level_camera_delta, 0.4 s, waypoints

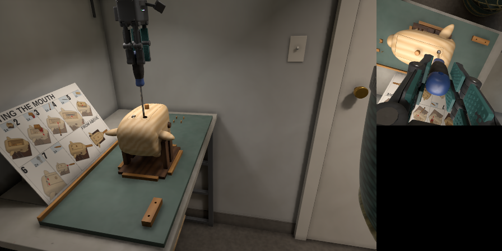R -146 105 712, 0 100 1, -23 0 -97, 31. Base. Camera 1329, -2 42 91, 100 4 0

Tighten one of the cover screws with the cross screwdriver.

R501506500499507499469 B500500500
